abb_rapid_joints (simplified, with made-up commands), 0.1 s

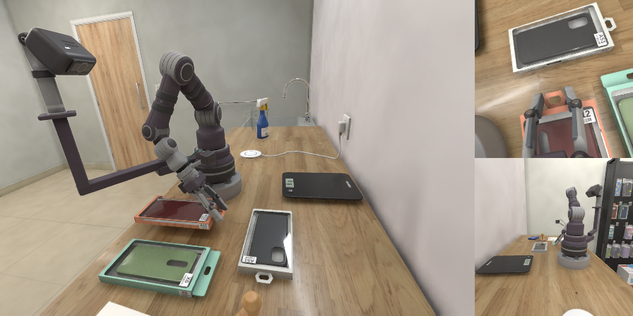R joints 45 44 -29 129 -56 16 83, 181 -96 965, 44 38 -81, 66 -75 0, 31. Camera 573 -304 1260, -77 53 -35, 59 81 -7
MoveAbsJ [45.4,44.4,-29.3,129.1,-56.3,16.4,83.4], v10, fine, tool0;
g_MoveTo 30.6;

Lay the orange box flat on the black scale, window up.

MoveAbsJ [44.7,43.6,-29.4,129.9,-56.0,16.6,83.4], v40, fine, tool0;
g_MoveTo 20.4;
